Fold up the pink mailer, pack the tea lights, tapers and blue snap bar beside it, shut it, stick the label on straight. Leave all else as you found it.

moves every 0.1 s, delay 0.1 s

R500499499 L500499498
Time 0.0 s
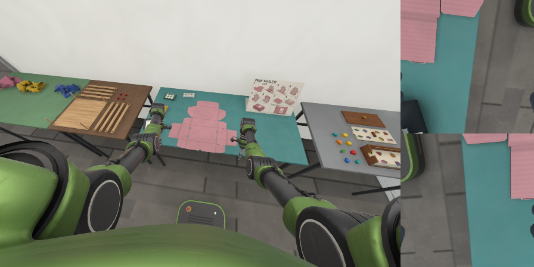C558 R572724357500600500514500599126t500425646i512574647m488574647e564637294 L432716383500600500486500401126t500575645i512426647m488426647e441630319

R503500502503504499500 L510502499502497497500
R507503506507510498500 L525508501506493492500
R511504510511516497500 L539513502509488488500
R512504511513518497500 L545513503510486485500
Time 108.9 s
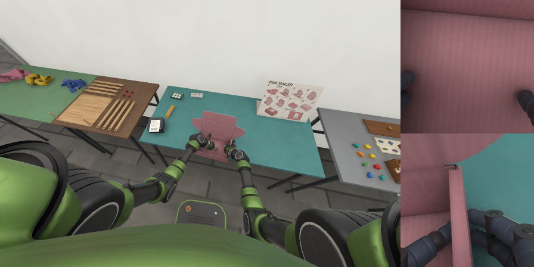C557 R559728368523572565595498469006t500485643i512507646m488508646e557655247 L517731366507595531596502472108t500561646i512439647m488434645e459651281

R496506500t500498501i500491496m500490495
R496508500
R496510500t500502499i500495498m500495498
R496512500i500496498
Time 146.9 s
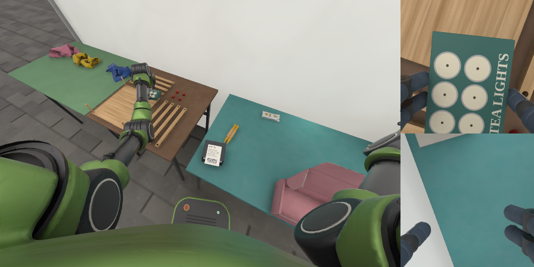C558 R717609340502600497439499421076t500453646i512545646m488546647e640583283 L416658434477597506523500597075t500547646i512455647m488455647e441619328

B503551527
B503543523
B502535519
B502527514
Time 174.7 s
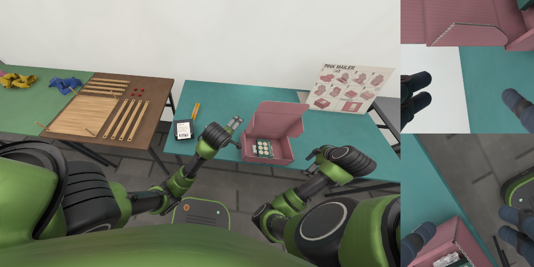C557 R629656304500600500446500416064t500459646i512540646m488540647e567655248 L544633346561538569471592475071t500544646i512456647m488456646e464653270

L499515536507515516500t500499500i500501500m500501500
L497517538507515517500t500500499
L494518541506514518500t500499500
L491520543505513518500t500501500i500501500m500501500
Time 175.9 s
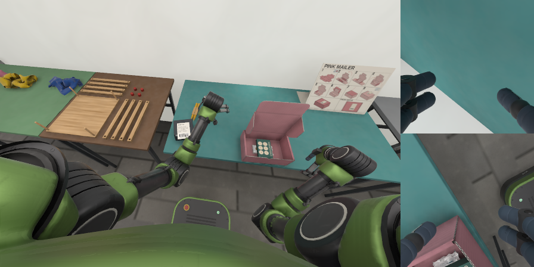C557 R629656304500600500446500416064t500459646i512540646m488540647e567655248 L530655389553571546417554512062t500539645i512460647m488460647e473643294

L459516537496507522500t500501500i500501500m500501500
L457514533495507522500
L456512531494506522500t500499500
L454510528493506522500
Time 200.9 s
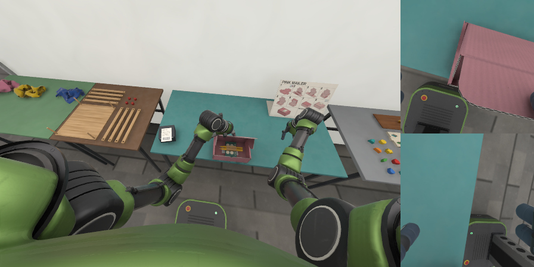C557 R638685350513591461514459410101t500440646i512558647m488559647e586638284 L531664349503597524600495506126t500575645i512426646m488426647e463652275

R481514532491479501500 L495539460508501500500
R479512530491479501500t500494500i500506500m500506500 L495543465508501500500
R477511529491479501500t500496500m500505500 L496545468507500499500
R474509526491479501500t500495500i500505500m500506500 L496547472507500499500
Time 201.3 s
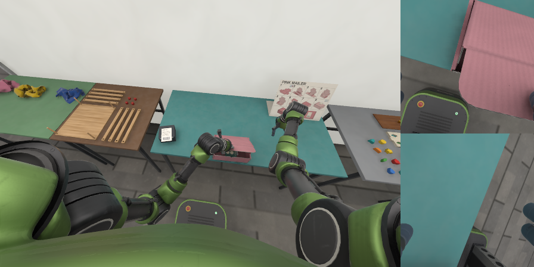C557 R633690362522586455536450422115t500433646i512566647m488565647e586630296 L529677335504594533600494506126t500575646i512426646m488426647e451655259

R472508523491479502500t500496500i500504500m500504500 L496547476506500499500
R469506519492479502500t500495500i500505500m500505500 L497541482504501500500
R465504516493481502500i500504500 L498531488502502500500t500500499
R456504511495487502500 L499520493500503501500
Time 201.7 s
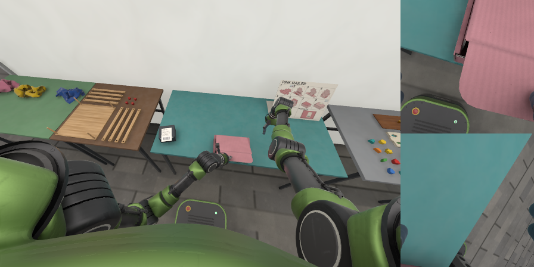C557 R625693370532582452555443439126t500427646i512572647m488572647e584620308 L528693327504591540600493505126t500575646i512426646m488426647e441655250

R448503508497493501500t500499500 L499512497498503501500
R441503505499497501500 L499508499498503501500
R437502503501500501500 L499506500497503501500
R436503502 L499507499498503502500
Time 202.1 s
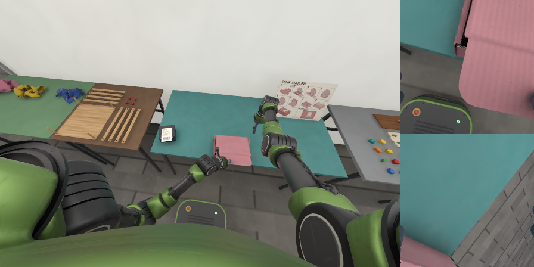C557 R608695374537580453563441449126t500425646i512574647m488574647e576619311 L528699326505592539600494502126t500575645i512426646m488426647e440655250

R436502502501501501500 L499507499497503502500
R436503503500501501500 L499507499498503502500t500499501
R438505501501502502500 L499507500497503501500
R445509497504504505500 L500507500498503501500
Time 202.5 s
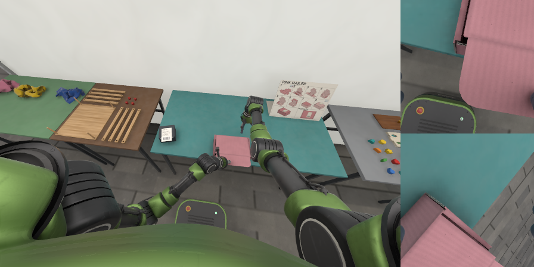C557 R587696376536581453563442448126t500425646i512574647m488574647e566624309 L528701326504593536600496499126t500575645i512426646m488426647e442655250

R455514491507505508500 L500507500497503501500
R466520485510507511500 L500506500498503502500
R476524482512509513500 L500507500498503502500
R485524481514509515500 L500510499497503502500
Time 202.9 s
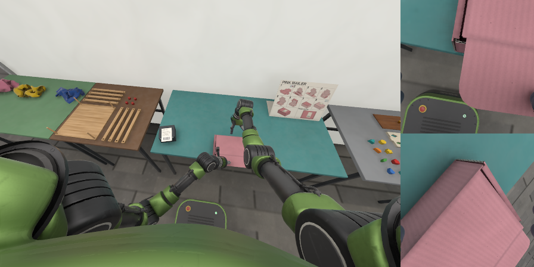C557 R570701374528586457564450442126t500425646i512574647m488574647e561631302 L528704326504594533600497496126t500575645i512426646m488426647e443655251

R492521484515507515500 L499515499497503502500
R497515487513504513500 L500523500496502501500
R499509491510502510500 L499530501496501501500
R500504495506501506500 L500535501496500501500
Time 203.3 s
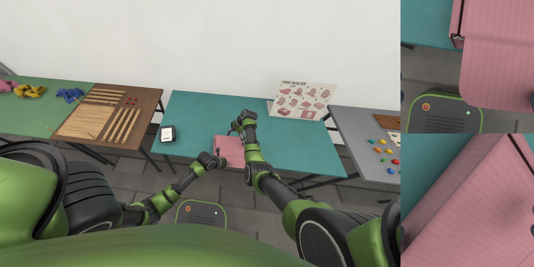C557 R565709370509595470565472429126t500425646i512574647m488574647e562642288 L528709326504595530600499492126t500575645i512426646m488426647e444656253

L499536501496500501500
L499535501
R500500500499500499500i500499500 L499531501498500502500
R499496501495499495500 L500523501499500502500t500496502
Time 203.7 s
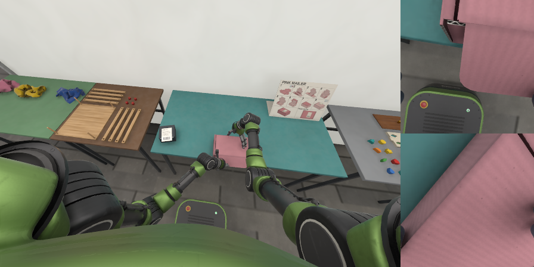C557 R565710369504597475566479428126t500425646i512575646m488574647e563644285 L528720327504597525600498492126t500577645i512426646m488426647e447656255

R498492503491498492500i500499500 L500514501
R497489504488496488500 L500501503
R496488506486495486500t500501500 L499493506499499500500t500498501
R496488508486492485500 L500486510498499500500
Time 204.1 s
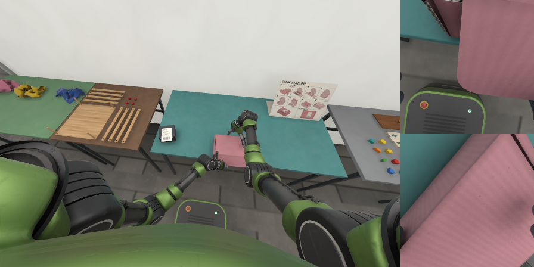C557 R565708369511594468565468431126t500424645i512574647m488574647e561641290 L528726327503597524600499492126t500575646i512426646m488426647e448656256

R495488508486491485500t500502501 L501480513497499500500
R496490506488490487500t500504502 L502477515496499501500
R497492504490491490500t500506502 L502475516496499501500t500501499
R498495501494494494500t500507503 L502475516496499501500
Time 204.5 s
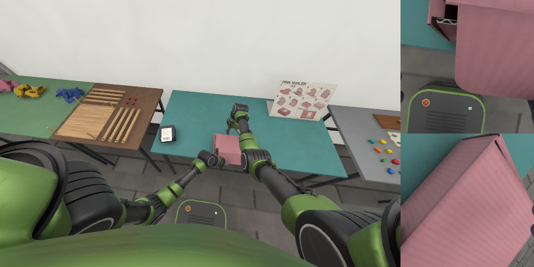C557 R564704372530584455563447443126t500421644i512574647m488574647e557631302 L528721330503598521600499491126t500573647i512426646m488426647e450656258

Rt500507503 L502475515496499500500t500502499
Rt500507503 L502475514496498500500
R500499497 L502474513497498500500
L501476515498499500500
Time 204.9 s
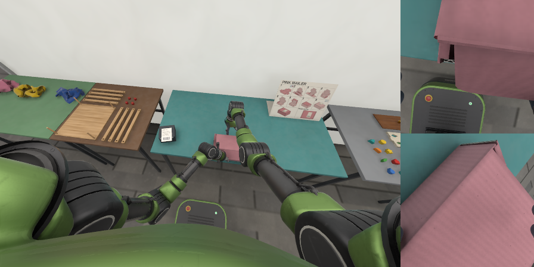C557 R564703373537580453562441449126t500424645i512574647m488574647e556627306 L529713335502599516600499491126t500575646i512426646m488426647e454655262

L501480516
L501485518
L501490517
L501493512
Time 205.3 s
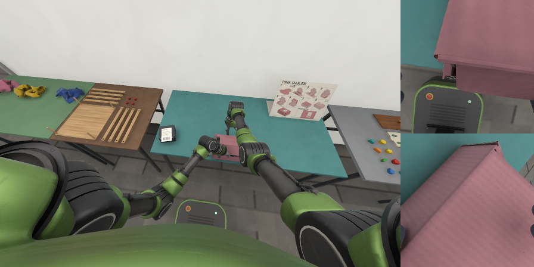C557 R564703373537580453562441449126t500425646i512574647m488574647e555627306 L530706340502599514600499491126t500575645i512426646m488426647e456654266

hold
L500498501
hold
Rt500503501
L500499501
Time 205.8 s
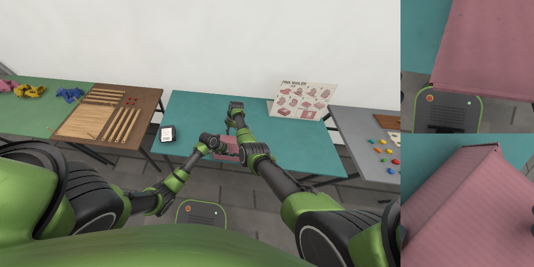C557 R564703373537580453562441449126t500426646i512574647m488574647e555627306 L530705343502599514600499491126t500576645i512426646m488426647e458654268

R501501496502503504500 L500500502500500500500
R503503494505507507500 L500501503
R504505492507509509500t500502501 L500501502500501500500
R504505492508509509500
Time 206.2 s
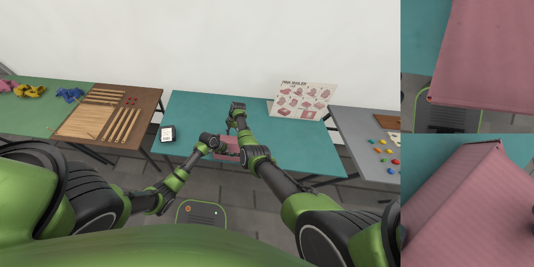C557 R565703372532583454562445444126t500427646i512574647m488575646e557629304 L530706343502599514600499491126t500575645i512426646m488426647e458654269

R503507492508507508500 L500499498
R502508492508506508500t500499500m500495502 L500498496
R501508492508505508500m500493503 L499498494
R501508492508504509500m500492503 L499497491
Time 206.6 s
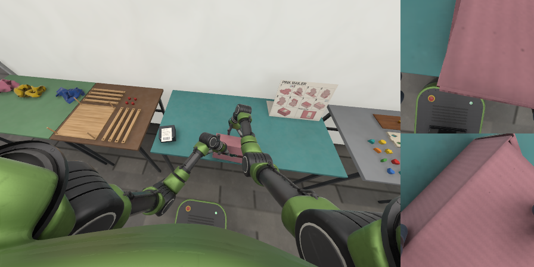C557 R565705371521589459561455435126t500427646i512574647m488579645e559635298 L530706343502599514599500490126t500574646i512426646m488426647e458654269

R501508493509502509500t500499499m500492503 L499498487
R502508494508502508500m500492503 L499498483t500502499
R502507495508501507500m500492503 L498499481
R502506496508501507500 L497499479t500501500
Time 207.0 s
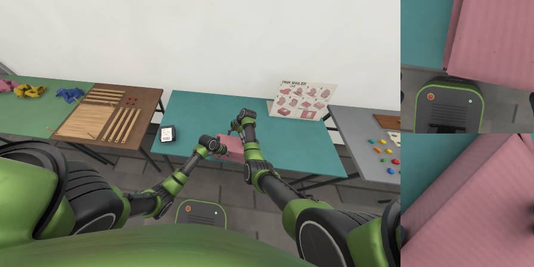C557 R565707370512593465562466430126t500425646i512574647m488575646e561640291 L529706339502599514600499490126t500575646i512426646m488426647e456654266

R501506496509500507500m500494502 L496499480
R501506496508500507500 L497499481t500499500
R501506497507500506500 L498499486
R501504498505500505500t500499500m500497501 L499500490
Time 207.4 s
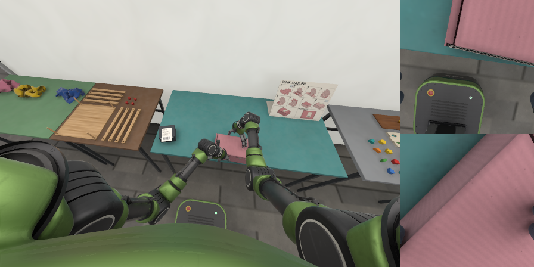C557 R566710369504597475564478426126t500425645i512574646m488572647e563643285 L528706332502599514600499490126t500575646i512426646m488426647e453655262

R501503498m500498501 L499500494
hold
Rm500501500
hold
